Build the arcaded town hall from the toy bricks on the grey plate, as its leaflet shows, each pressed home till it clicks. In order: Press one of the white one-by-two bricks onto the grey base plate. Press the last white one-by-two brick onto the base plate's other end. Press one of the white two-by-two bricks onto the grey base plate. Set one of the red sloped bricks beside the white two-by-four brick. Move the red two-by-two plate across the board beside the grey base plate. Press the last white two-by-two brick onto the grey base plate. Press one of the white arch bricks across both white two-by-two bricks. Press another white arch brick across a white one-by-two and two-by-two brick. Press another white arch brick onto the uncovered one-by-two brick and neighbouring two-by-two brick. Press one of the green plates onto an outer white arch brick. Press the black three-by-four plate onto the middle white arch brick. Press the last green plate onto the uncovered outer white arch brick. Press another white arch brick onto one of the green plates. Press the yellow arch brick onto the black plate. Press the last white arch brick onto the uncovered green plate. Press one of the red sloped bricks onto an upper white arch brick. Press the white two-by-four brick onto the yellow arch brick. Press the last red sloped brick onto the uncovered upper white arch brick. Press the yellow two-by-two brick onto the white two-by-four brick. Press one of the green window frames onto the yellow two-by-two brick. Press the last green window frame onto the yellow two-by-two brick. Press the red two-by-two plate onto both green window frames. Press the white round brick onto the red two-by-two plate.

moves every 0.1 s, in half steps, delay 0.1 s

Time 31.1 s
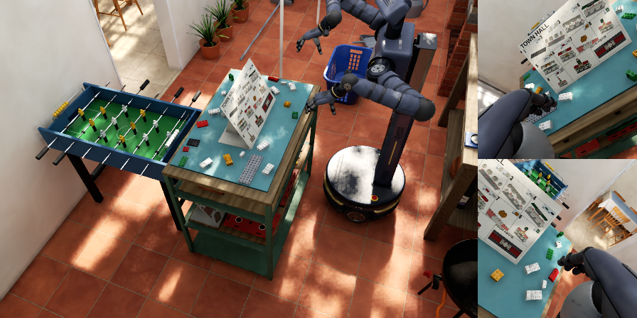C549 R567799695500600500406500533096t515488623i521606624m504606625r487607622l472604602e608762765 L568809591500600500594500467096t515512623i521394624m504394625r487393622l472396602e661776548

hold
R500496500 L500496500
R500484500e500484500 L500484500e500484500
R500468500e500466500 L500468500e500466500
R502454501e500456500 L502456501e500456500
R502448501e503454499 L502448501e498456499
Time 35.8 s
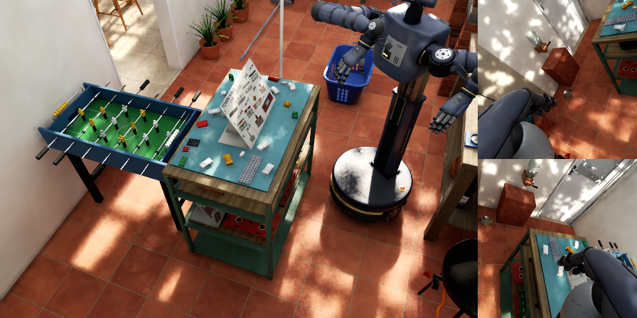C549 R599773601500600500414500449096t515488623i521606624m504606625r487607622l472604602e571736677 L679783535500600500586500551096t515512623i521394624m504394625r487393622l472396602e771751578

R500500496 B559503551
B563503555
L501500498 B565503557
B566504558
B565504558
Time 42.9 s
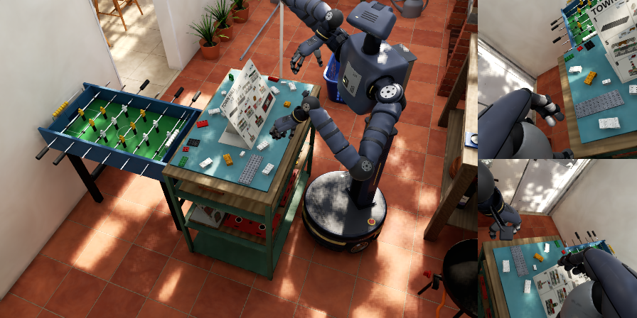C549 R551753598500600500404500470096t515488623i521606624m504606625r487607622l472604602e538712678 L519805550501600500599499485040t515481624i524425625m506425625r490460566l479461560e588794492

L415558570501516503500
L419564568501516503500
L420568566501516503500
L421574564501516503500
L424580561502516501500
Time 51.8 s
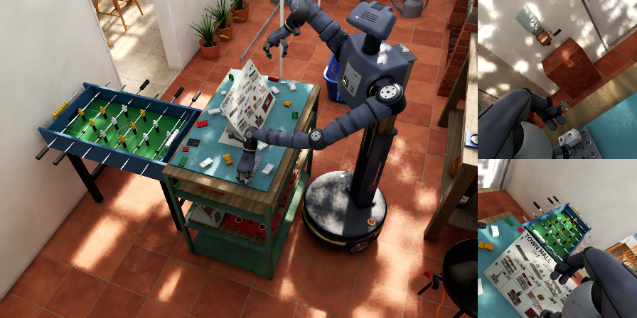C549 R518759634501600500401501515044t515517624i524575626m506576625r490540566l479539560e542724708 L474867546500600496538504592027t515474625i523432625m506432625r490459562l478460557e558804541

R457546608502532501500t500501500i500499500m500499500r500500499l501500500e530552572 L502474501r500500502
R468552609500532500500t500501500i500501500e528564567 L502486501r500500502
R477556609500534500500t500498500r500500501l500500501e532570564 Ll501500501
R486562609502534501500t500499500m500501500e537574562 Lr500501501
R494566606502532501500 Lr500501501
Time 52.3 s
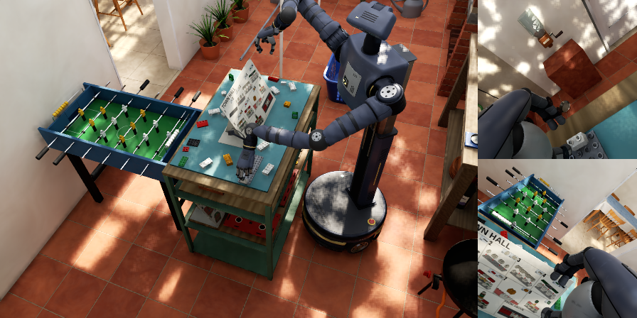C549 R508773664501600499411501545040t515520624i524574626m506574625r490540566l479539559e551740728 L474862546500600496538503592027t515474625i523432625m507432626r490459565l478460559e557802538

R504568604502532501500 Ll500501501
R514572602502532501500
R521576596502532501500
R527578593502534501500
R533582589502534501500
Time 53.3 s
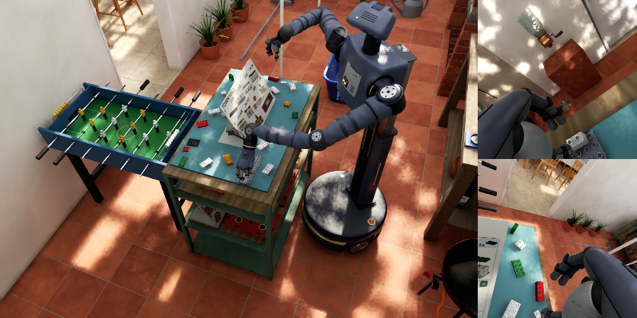C549 R522818715500600500453500589041t515519624i524574626m506575625r490540566l479539560e590779747 L474862546500600496538503592027t515474625i523432625m507432626r490460566l478461560e557802538

R544604552500532500500
R539608548502534501500e521476503
R535612539500534500500e488466503
R530614530500532500500e457468502
R521606521500528500500e432474499
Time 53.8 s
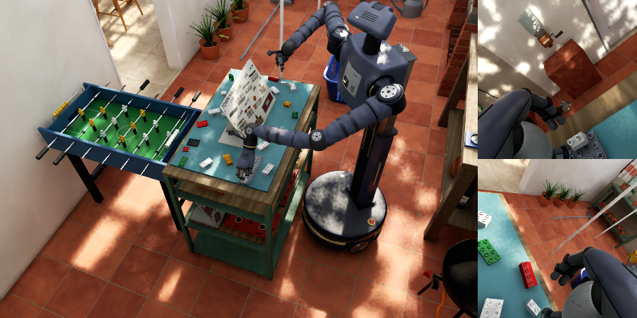C549 R533848728500600500483500599041t515519624i524574626m506575625r490540566l479539560e599773748 L474862546500600496538503592027t515474625i523432625m507432626r490460566l478461560e557802538

R514594513500524500500e419480497
R508572506500518500500e426492493
R504550500500512500500
R501524498500506500500
hold
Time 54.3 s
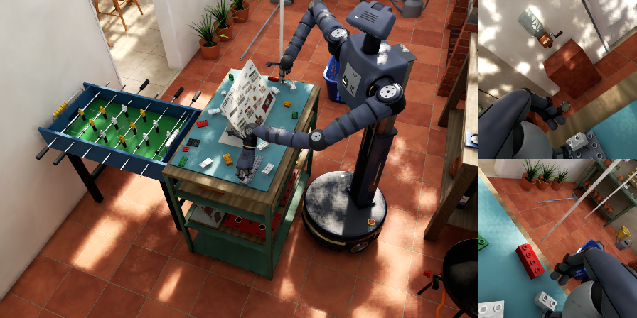C549 R535869730500600500501500600041t515519624i524574626m506575625r490540566l479539560e581769747 L474862546500600496538503592027t515474625i523432625m507432626r490460566l478461560e557802538

hold
R500500500
R500500500
R503506499500504500500t500505500i500495500m500495500
R509514495500512500500
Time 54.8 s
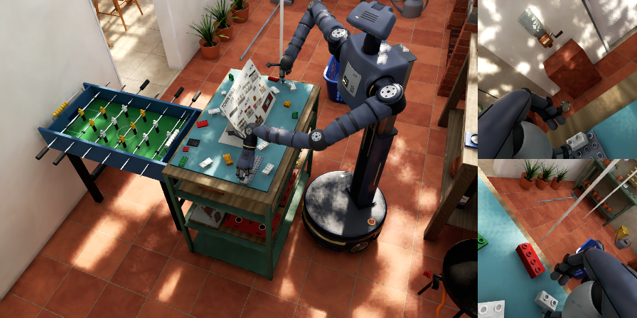C549 R535869730500600500501500600040t515519624i524574626m506575625r490540566l479539560e580770746 L474862546500600496538503592027t515474625i523432625m507432626r490460566l478461560e557802538

R510524494500512500500i500495500m500495500
R504530495500506500500t499500500i500499500m500499500
R501524498t500505499i500497499m500497499r500500499l500500499
Rt500502500i500499500m500499500r499500500l501500500
Rt501504500i500497500m500498500r500500499
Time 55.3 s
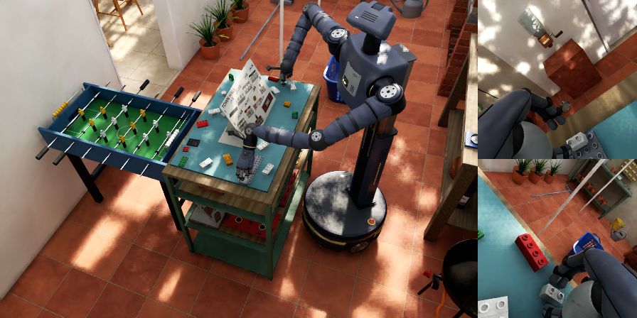C549 R537875729500600500508500600028t515525624i524568625m506568625r490540566l478539559e574771745 L474862546500600496538503592027t515474625i523432625m507432626r490460566l478461560e557802538

Rt500499501i500500501m500500501r500500501
R500500500
Rt500506500i500495500m500492500
Rt500511500i500493500m500489500
Rt500506500i500493500m500494500
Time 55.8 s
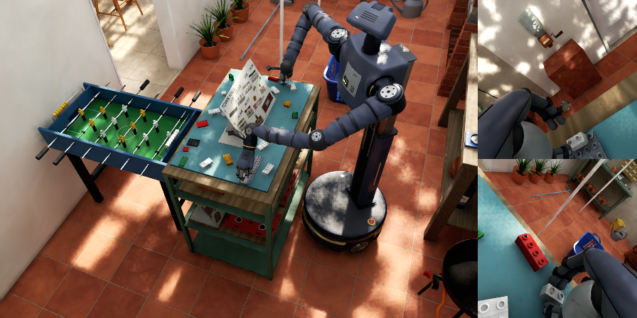C549 R537875729500600500508500600021t515529624i524565626m506564626r490540566l479539560e574771745 L474862546500600496538503592027t515474625i523432625m507432626r490460566l478461560e557802538

Rt500504500i500493500m500495500 L500500500
Rt500505498i499496499m500496498r500500499
Rt501516494i499493497m499491496r500500497l500500498
R501490498t502524490i498490495m499489494l500500497
R501472498500496500500t502521492i499491496m499491495r500500497
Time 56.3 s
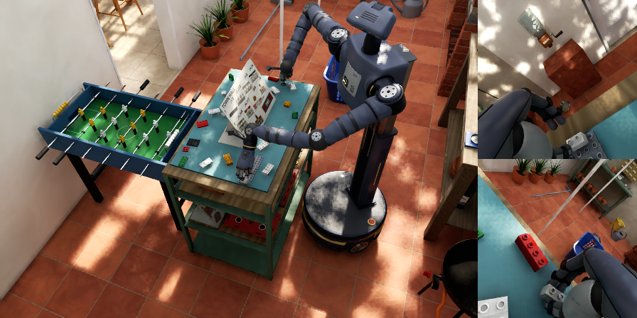C549 R537875729500600500508500600011t515533624i524560626m506559625r490540565l479539559e574771745 L474862546500600496538503592027t515474625i523432625m507432626r490460566l478461560e557802538

R499462475500484500500t502521492i498490496m500489495r500500497l501500497
R496464438500466500500t502522492i498489496r500500497
R491470407500450500500m500488495r500500497l501501498
R485478387500442500500r500500497l500500498
R482482379500438500500t502521492l500500498
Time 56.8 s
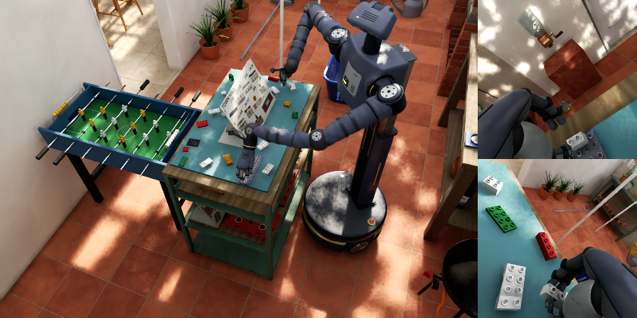C549 R535866714500600500478500598010t515534624i524560625m507559625r490540560l479539555e575771745 L474862546500600496538503592027t515474625i523432625m507432626r490460566l478461560e557802538

R483484377500438500500r500501497l500500498
R483488377500438500500t502520493i498490497m498489495l500501498
R483490377500438500500
R482490379498438499500t502519493m499489495r499501499l500501499
R481490378498438499500l500501499
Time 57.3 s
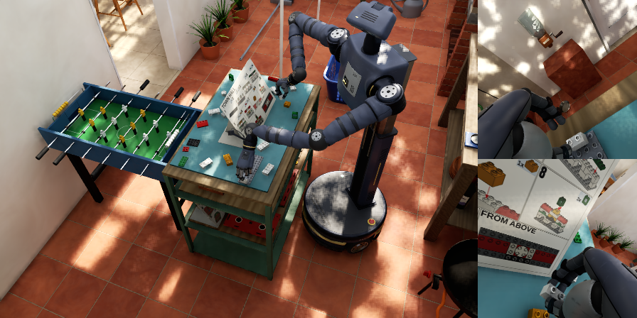C549 R530863680500600501427500568010t515534624i523560625m506559625r490541557l479540552e554778735 L474862546500600496538503592027t515474625i523432625m507432626r490460566l478461560e557802538

R477490376499436502500t501518493m500490495r500501499e426518436
R476492378499436502500e428506432
R475494380498438499500
R474494379498438499500t501518494i499491497r499502499l500501500
R471494380500438500500
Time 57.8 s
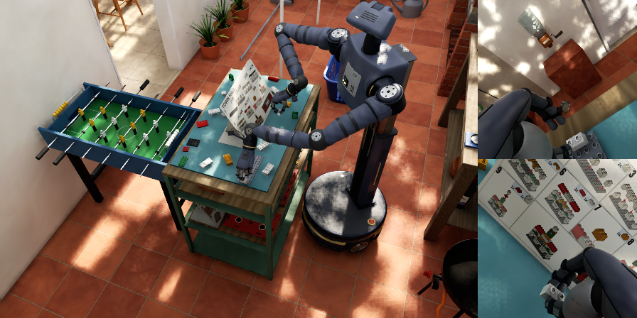C549 R524860646500600500401500515010t515534624i523560625m506559625r490542556l478541551e534782718 L474862546500600496538503592027t515474625i523432625m507432626r490460566l478461560e557802538

R468494381500438500500
R466494382498438499500
R461496382498438499500
R456498384498438499500e467474434
R450498386497436501500e470466428
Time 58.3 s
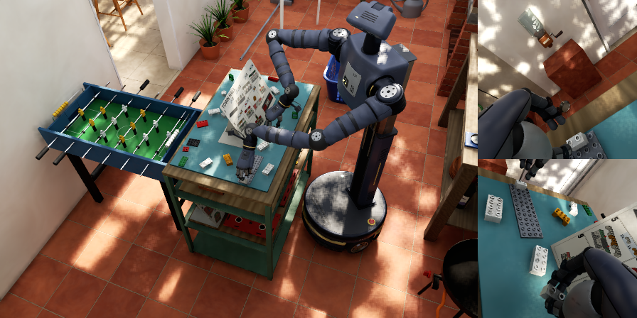C549 R514859613500600501410501456011t515534624i523560625m506559625r489543556l478542551e522779699 L474862546500600496538503592027t515474625i523432625m507432626r490460566l478461560e557802538

R442502393498436499500
R433508399498438499500
R426518423498442499500
R429534458498450499500e488478432
R442540483497464501500e495492446
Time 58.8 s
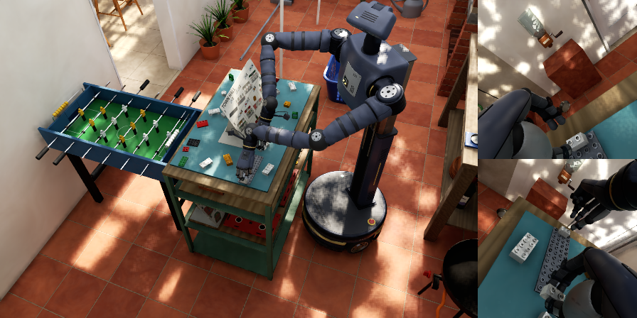C549 R497863588500600502450502414011t515534624i523560625m506559625r489543556l478542551e515769676 L474862546500600496538503592027t515474625i523432625m507432626r490460566l478461560e557802538

R468542498497484501500
R488534503
R498520504
hold
hold
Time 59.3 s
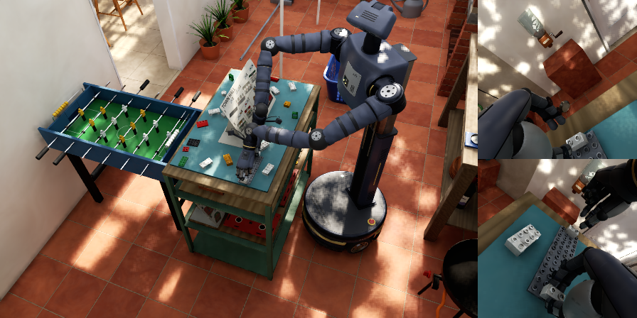C549 R492871587500600500460500408011t515534624i523560625m506559625r489543556l478542551e514771668 L474862546500600496538503592027t515474625i523432625m507432626r490460566l478461560e557802538

hold
R503506499497494501500
R502508496495488502500
R502508496497490501500
R501504498
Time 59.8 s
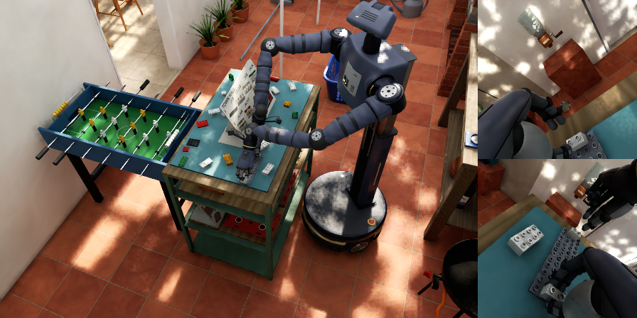C549 R492872586499600498465498406011t515534624i523560625m506559625r489543556l478542551e514771667 L474862546500600496538503592027t515474625i523432625m507432626r490460566l478461560e557802538

R500504500
R500506500
hold
R500502500
hold
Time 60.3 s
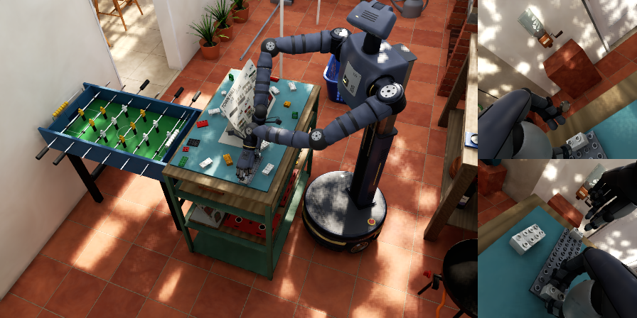C549 R492873586499600498466498406010t515534624i523560625m506559625r489543556l478542551e514771666 L474862546500600496538503592027t515474625i523432625m507432626r490460566l478461560e557802538

hold
R499508502
R501512503
R501516503
R500516504
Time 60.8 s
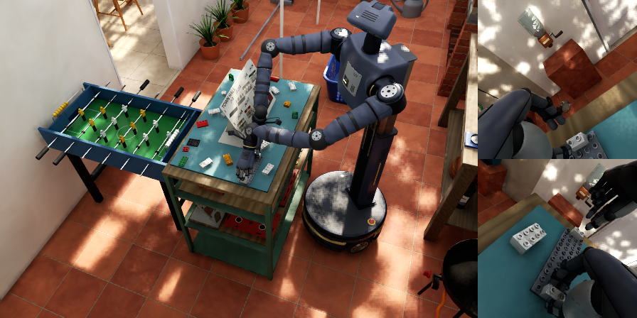C549 R492874586499600498466498406010t515534624i523559625m506558625r489543556l478542551e514772666 L474862546500600496538503592027t515474625i523432625m507432626r490460566l478461560e557802538

hold
hold
hold
R501508503t500510497i500496499m500495498
R502500501t500501500i500500501m500499500
R500500500t500498500i500501500m500501500
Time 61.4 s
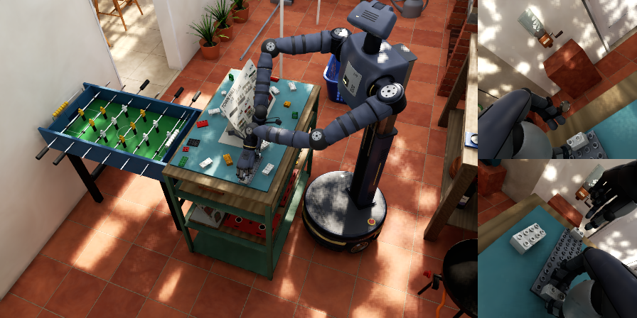C549 R492874586499600498466498406011t515533624i524560625m506559625r489543556l478542551e514772666 L474862546500600496538503592027t515474625i523432625m507432626r490460566l478461560e557802538

R500500500t500497500i500502500m500502500
Rt500497499i500504499m500504499
R502496501t500494500i500507500m500508500r500499502l500499501
R500488500r501496504l501498505
R500478500r500499505l500499503
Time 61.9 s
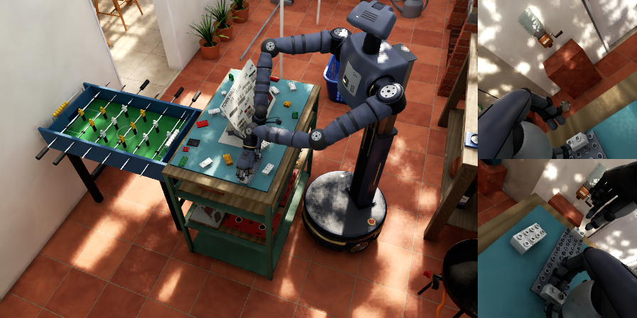C549 R492873586499600499466498406023t515528624i524566625m506565625r490543557l478541551e514771666 L474862546500600496538503592027t515474625i523432625m507432626r490460566l478461560e557802538

R501466498r500499503l501498506
R500458500r500501504
R502462501
R502472501r500501503
R500486500r500500502l500500501
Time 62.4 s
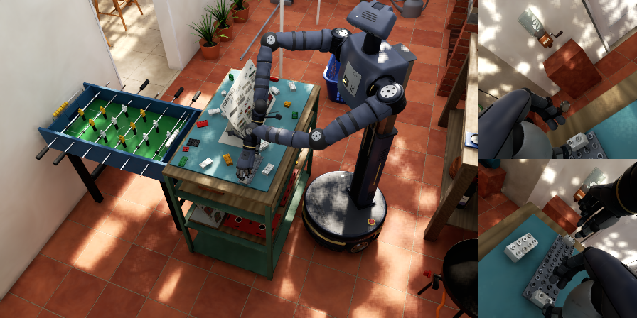C549 R492864586499600498465498406028t515525624i524568626m506568625r490541563l479539558e514763666 L474862546500600496538503592027t515474625i523432625m507432626r490460566l478461560e557802538

Rl500500501
Rr500499501
Rr500499501
R500496500t500496500i500504500m500504500 L500496500
R499480502500506500500t500488500i500513500m500512500r500499501 L500484500
R500460504500512500500t500486500i500514500m500514500r500500501 L500466500
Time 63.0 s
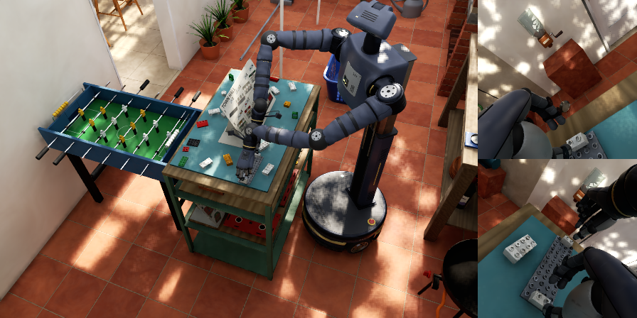C549 R492863586499600498465498406029t515525624i524569626m506569625r490540565l478539559e514761666 L474862546500600496538503592027t515474625i523432625m507432626r490460566l478461560e557802538

R499434515500522500500e505500564 L502442501
R498412528500530500500t500495500 L502420501
R495400548500538500500 L500412500
R493394561500542500500 L500416500
R492398572501542498500 L502436501
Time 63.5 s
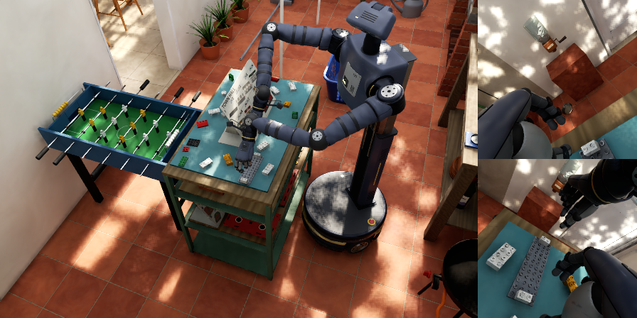C549 R491844592499600499444498417057t515511624i524582626m506583625r490540566l478539559e517757683 L474845546500600496539504592027t515474625i523432625m507432626r490460566l478461560e556796534

R493404581501542498500 L500456500
R491410589501544498500 L500478500e495482496
R490416595503544499500 L500492500
R488424600503542499500e552466571
R488430605501542498500e557474571
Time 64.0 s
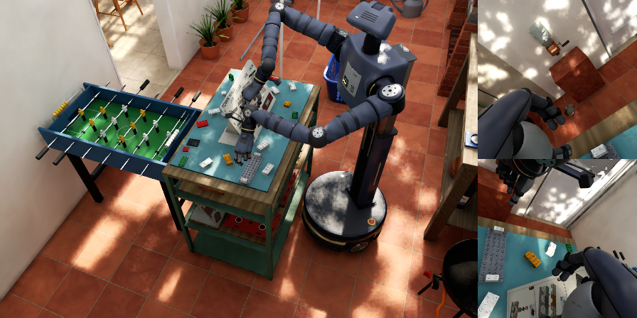C549 R489817615498600499416498446057t515511624i524582626m506583625r490540566l478539559e528745704 L474835546500600496539504592027t515474625i523432625m507432626r490460566l478461560e555791532

R488436609501542498500
R488442614503544499500
R486450617503544499500e550530566
R485456619501542498500e549536559
R484464621502542496500
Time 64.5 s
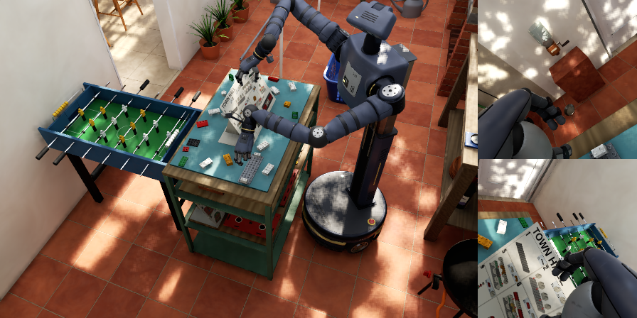C549 R485800645498600499401498484057t515511624i524582626m506583625r490540566l478539559e543745724 L474835546500600496539503592027t515474625i523432625m507432626r490460566l478461560e555791532

R485468624501544498500
R485476626501544498500
R485484626503544499500
R484492627503542499500
R484498627501542498500
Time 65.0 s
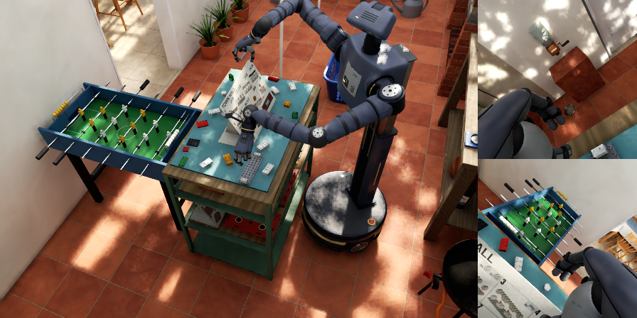C549 R482792679499600500403499525057t515511624i524582626m506583625r490540566l478539559e556755736 L474835546500600496538503592027t515474625i523432625m507432626r490460566l478461560e555791532

R484506627501544498500
R484516627501544498500
R485524626503542499500
R485532624503542499500
R487542620500544500500
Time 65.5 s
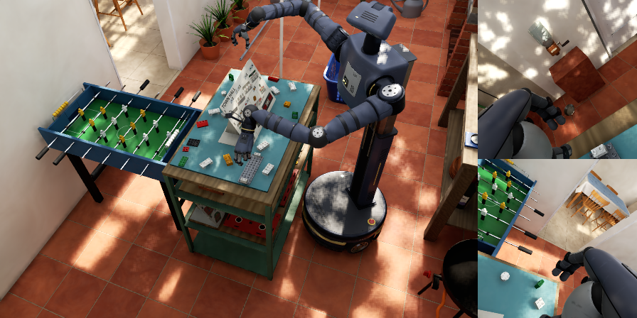C549 R477794714500600500421500562057t515511624i524582626m506583625r490540566l478539559e564764741 L474835546500600496539503592027t515474625i523432625m507432626r490460566l478461560e555791532

R487552616500544500500
R486566609503542499500
R487580593503540499500
R491602556502528501500
R497620521502512501500
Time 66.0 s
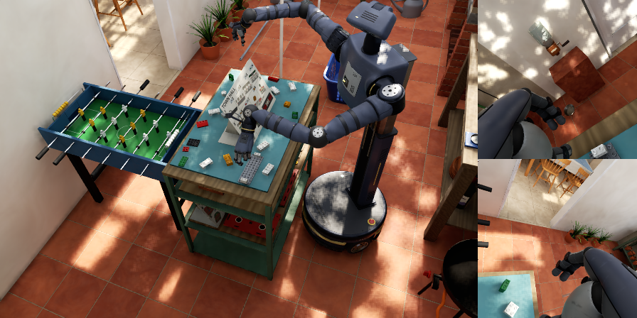C549 R474810744501600499452501588057t515511624i524582626m506583625r490540566l478539559e565767742 L474835546500600496539503592027t515474625i523432625m507432626r490460566l478461560e555791532

R500626504
R500626500
R501628498
R501626498e465518481 Le500500500
R501614498
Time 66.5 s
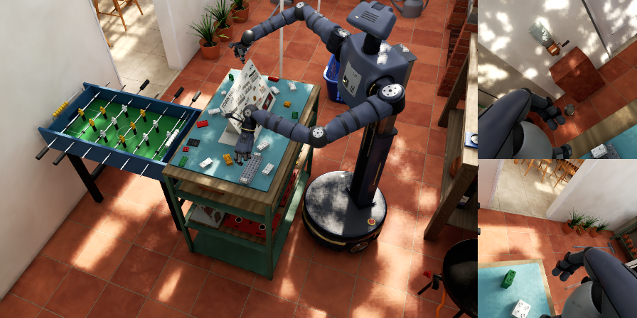C549 R474844747500600500457500590057t515511624i524582626m506583625r490540566l478539559e559768739 L474835546500600496538504592027t515474625i523432625m507432626r490460566l478461560e555791532

R501598498
R501572498
R503548499
R501524498
R500506500
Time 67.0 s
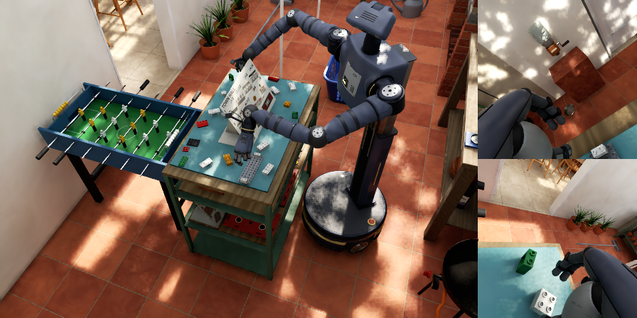C549 R474868747500600500457500590057t515511624i524582626m506583625r490540566l478539559e550773734 L474835546500600496539503592027t515474625i523432625m507432626r490460566l478461560e555791532

hold
hold
hold
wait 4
R506508496500502500500t500506500i500495500m500495500
R512518494
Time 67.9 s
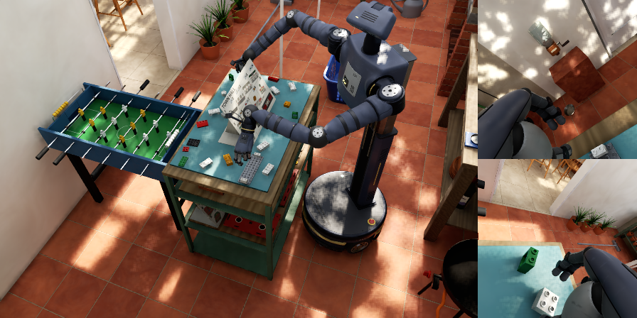C549 R474869747500600500457500590057t515511624i524582626m506583625r490540566l478539559e550774733 L474835546500600496538503592027t515474625i523432625m507432626r490460566l478461560e555791532

R511526496t500506500i500495500m500495500
R505528498i500499500
R500518500t500509499i500496499m500495499r500500498l501500499
Rt500502500i500498500m500498500r500500499l501500500
R500500500t500499500i500499500r500499500
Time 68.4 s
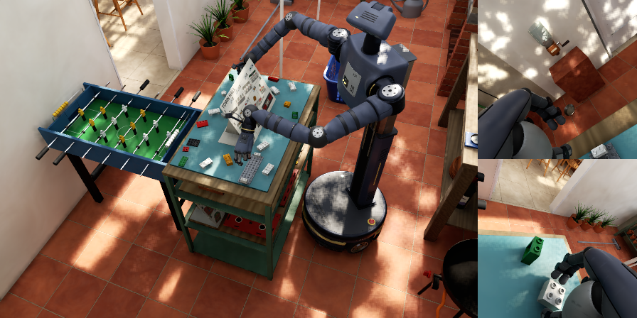C549 R475875747500600500458500591040t515521624i524576625m506575625r490540565l479539559e548776732 L474835546500600496539503592027t515474625i523432625m507432626r490460566l478461560e555791532

Rm500501500r500500501l500500501
Rt500503500i500496500m500496500
Rt500512500i500488500m500488500
Ri500488500m500488500
Rt500511500i500489500m500489500
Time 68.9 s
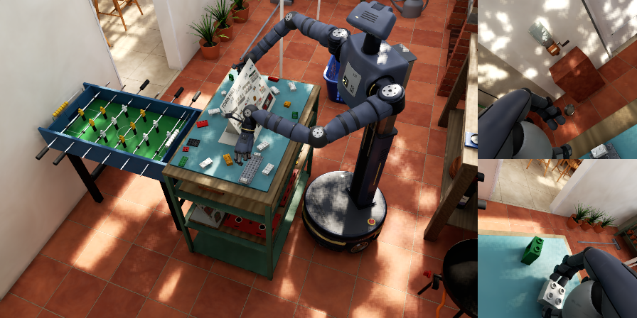C549 R475875747500600500458500591029t515525625i524569626m506569626r490540566l479539560e548776732 L474835546500600496539503592027t515474625i523432625m507432626r490460566l478461560e555791532

R501500498t501510497i499496498m500496497r500500499l500500499
Rt502523492i498491496m499491495r500500497l500500497
R501498498t503532487i498487495m499488493l501500497
R500480500i498486495m499487494r500500497
R499458502t503531488i498482495m499483494r500500497l501501497
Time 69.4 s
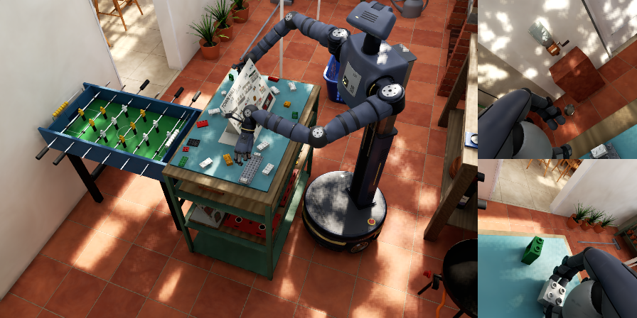C549 R475874746500600500458500591026t515527624i524568625m506568625r490540564l479539557e548776732 L474835546500600496538503592027t515474625i523432625m507432626r490460566l478461560e555791532

R499430502
R500406500r500500497
R502388501r500500497l500500498
R500376500
R500372500r500501497l500500498
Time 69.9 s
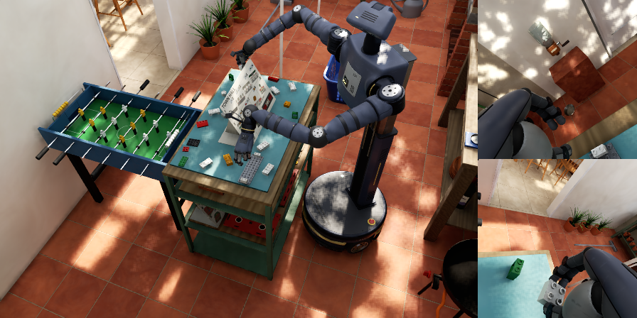C549 R475850747500600500458500591026t515527624i524567626m506567626r490540559l479540554e558771738 L474835546500600496538503592027t515474625i523432625m507432626r490460566l478461560e555791532

R500372500
R500370500
R502374492500498500500r499501499l500501499
R502390459500484500500
R504408422500468500500
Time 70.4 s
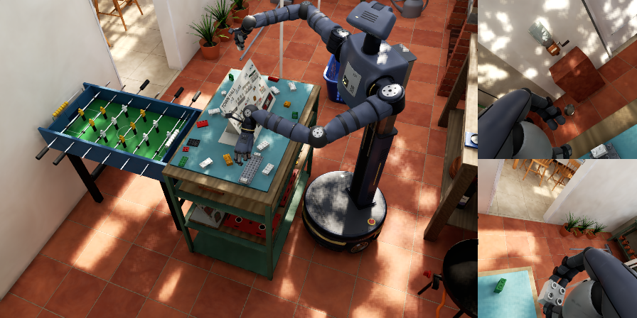C549 R476816745500600500456500590026t515527624i524567626m506567626r490541557l479540552e566768742 L474835546500600496538503592027t515474625i523432625m507432626r490460566l478461560e555791532

R507428397501460498500m500484493r500501499l500501499
R509444384501458498500
R507456377500458500500
R507464375498460499500
R507472375498460499500
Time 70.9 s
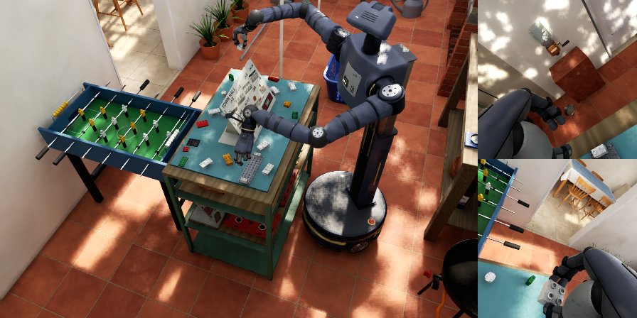C549 R477798715500600501426499567026t515527624i524567626m507567625r490542556l478542551e564767741 L474835546500600496538503592027t515474625i523432625m507432626r490460566l478461560e555791532

R507480373498460499500e464478478
R508490371498460499500e460474477
R508494371498460499500
R508502371500458500500
R508508371500458500500
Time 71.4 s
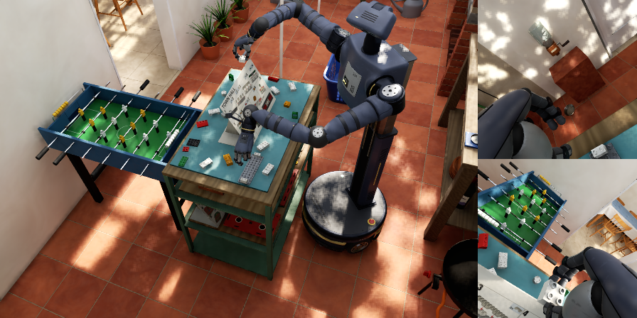C549 R479795680500600500406500534026t515527624i524567626m507567625r490542556l478542551e554761735 L474835546500600496538504592027t515474625i523432625m507432626r490460566l478461560e555791532

R510516372498460499500
R509522374498460499500e447484453
R508528375498460499500e447486448
R507534377497460501500e449490445
R507542377499460502500
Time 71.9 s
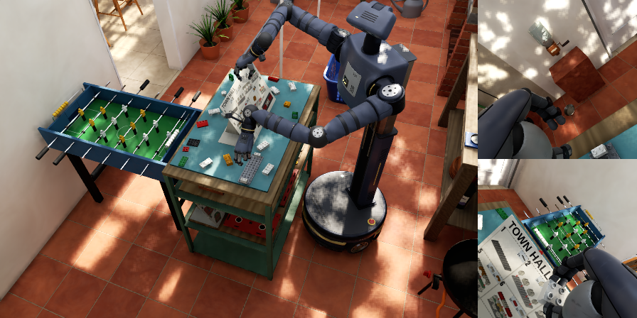C549 R482801645500600500400500495026t515527624i524567626m507567625r490542556l478542551e538757723 L474835546500600496538504592027t515474625i523432625m507432626r490460566l478461560e555791532

R508548382500460500500
R507554384498460499500
R508560386497460501500
R506566390499460502500
R506572394500460500500
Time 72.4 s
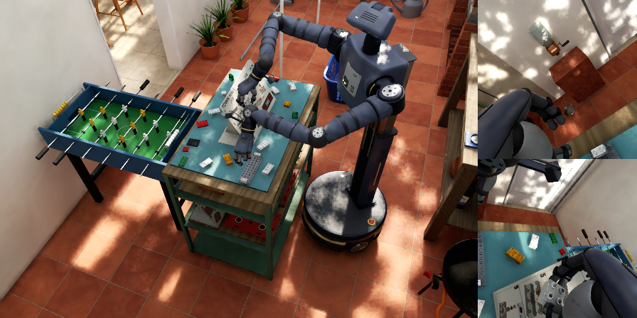C549 R484815612500600500409500458026t515527624i524567626m507567625r490542556l478542551e524759704 L474835546500600496538504592027t515474625i523432625m507432626r490460566l478461560e555791532

R505578401498458499500
R505584405497458501500e475538431
R505592411499460502500
R504598418499460502500
R503608428497460501500
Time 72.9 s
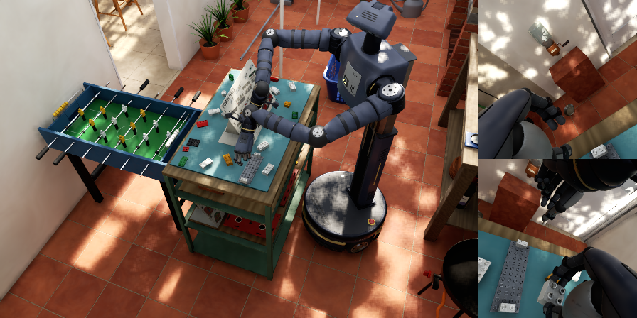C549 R486838585501600501432501426026t515527624i524567626m507567625r490542556l478542551e516769683 L474835546500600496539503592027t515474625i523432625m507432626r490460566l478461560e555790532

R502612441497462501500
R498606462499466502500
R496596480499472502500
R496574494499484502500
R500552500t504532488r500501500
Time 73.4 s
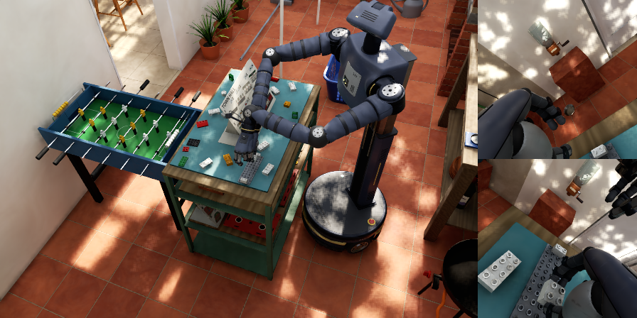C549 R486866573500600500459501409026t515527624i524567626m507567625r490542556l478542551e516785666 L474835546500600496538503592027t515474625i523432625m507432626r490460566l478461560e555790532

R499526502
R499508502
R499500502500500500500
hold
hold
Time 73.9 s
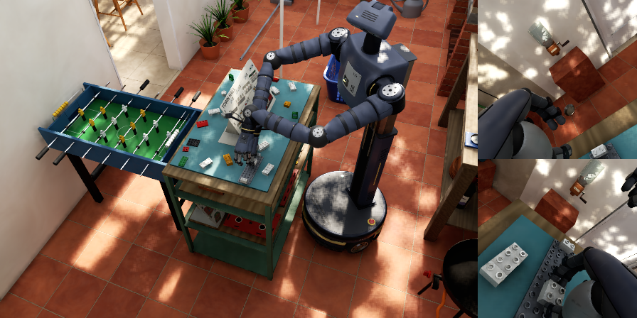C549 R486871573500600500460500408026t515527624i524567626m507567625r490543556l478542551e517789665 L474835546500600496538503592027t515474625i523432625m507432626r490460566l478461560e555790532

R499504502
R500508500497500501500
R500510500
R500508500
hold
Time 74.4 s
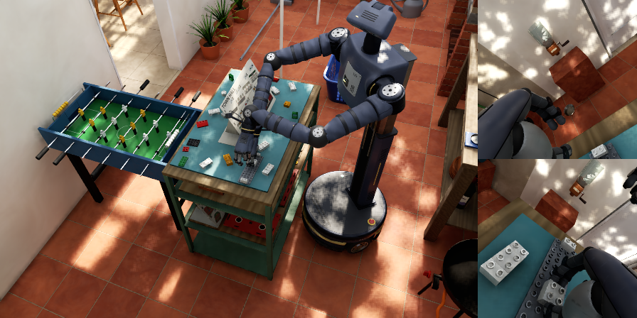C549 R486873573500600499460499409026t515527624i524567626m507567625r490543556l478542551e517790665 L474835546500600496538503592027t515474625i523432625m507432626r490460566l478461560e555790532

hold
R499510502
R500518504
R500524504
R499528506
